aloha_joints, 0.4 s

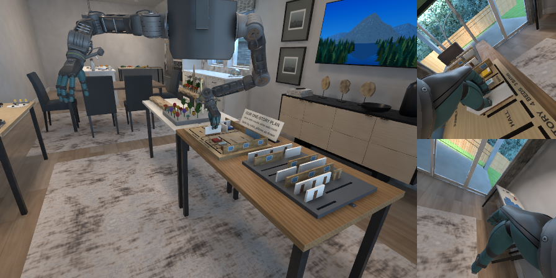R joints 78 110 -97 128 -116 39 -151, 391 -471 1207, 0 0 -100, 100 -1 0, 96, tips 15 -12 123, 21 106 124, 4 106 125, -13 107 122. L joints -37 26 -85 98 -69 -96 126, -85 74 927, 5 2 -100, -89 -44 -5, 3, tips 15 -38 125, 24 -56 125, 6 -57 125, -11 -43 56. Torso joints 618. Base. Camera 1227 17 1366, -93 2 -37, 1 100 2
[-0.639, 0.449, -1.477, 1.713, -1.205, -1.672, 2.204, 0.03, 0.015, -0.038, 0.125, 0.024, -0.056, 0.125, 0.006, -0.057, 0.125, -0.011, -0.043, 0.056, 1.365, 1.923, -1.685, 2.230, -2.016, 0.688, -2.632, 1.00, 0.015, -0.012, 0.123, 0.021, 0.106, 0.124, 0.004, 0.106, 0.125, -0.013, 0.107, 0.122, 0.618, 0.000, 0.000, 0.000]

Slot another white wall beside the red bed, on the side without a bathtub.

[-0.626, 0.428, -1.463, 1.646, -1.189, -1.634, 2.241, 0.00, 0.016, -0.053, 0.119, 0.022, -0.048, 0.122, 0.005, -0.050, 0.122, -0.011, -0.043, 0.056, 1.365, 1.923, -1.685, 2.230, -2.016, 0.688, -2.632, 1.00, 0.015, -0.012, 0.123, 0.021, 0.106, 0.124, 0.004, 0.106, 0.125, -0.013, 0.107, 0.122, 0.618, 0.000, 0.000, 0.000]
